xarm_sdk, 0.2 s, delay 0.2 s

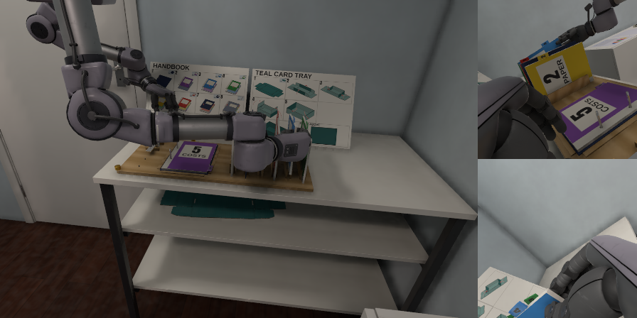R 542 -204 180, 39 91 -15, 92 -40 1, 0, tips 14 40 124, 21 55 125, 5 55 125, -12 56 121, -30 57 109. L 182 164 105, 11 -42 -90, -81 49 -33, 30, tips 15 -24 124, 22 -69 126, 5 -69 125, -11 -40 66, -27 -38 60. Base. Camera 192 -885 491, 23 85 -48, 97 -24 5
right.set_servo_cartesian([541.6, -204.5, 179.6, 175.3, -81.5, 71.3])
right.set_gripper_position(0)
right.move_thumb(14.3, 39.9, 124.3)
right.move_index(21.1, 54.5, 124.9)
right.move_middle(5.0, 55.1, 125.3)
right.move_ring(-11.6, 56.0, 121.3)
right.move_little(-30.1, 56.8, 108.9)
left.set_servo_cartesian([181.5, 163.8, 104.5, -160.0, -16.9, -127.4])
left.set_gripper_position(264)
left.move_thumb(14.8, -24.2, 124.0)
left.move_index(22.4, -69.0, 125.5)
left.move_middle(5.0, -68.9, 125.0)
left.move_ring(-11.3, -39.9, 66.0)
left.move_little(-27.1, -37.7, 59.7)
base.move(0.0, 0.0, 0.0)

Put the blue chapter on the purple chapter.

right.set_servo_cartesian([550.1, -207.5, 276.5, 185.4, -73.1, 61.1])
right.move_thumb(20.3, 72.9, 107.3)
right.move_index(20.0, 37.3, 116.8)
right.move_middle(5.0, 44.0, 120.0)
right.move_ring(-11.6, 51.5, 119.4)
right.move_little(-30.6, 55.1, 108.5)
left.set_servo_cartesian([181.4, 164.1, 104.5, -160.0, -16.8, -127.3])
left.set_gripper_position(266)
left.move_thumb(14.8, -24.1, 124.0)
left.move_index(22.2, -69.2, 125.5)
left.move_middle(5.0, -69.1, 125.1)
left.move_ring(-11.3, -39.9, 66.1)
left.move_little(-27.1, -37.9, 59.5)
base.move(0.0, -0.1, 0.0)
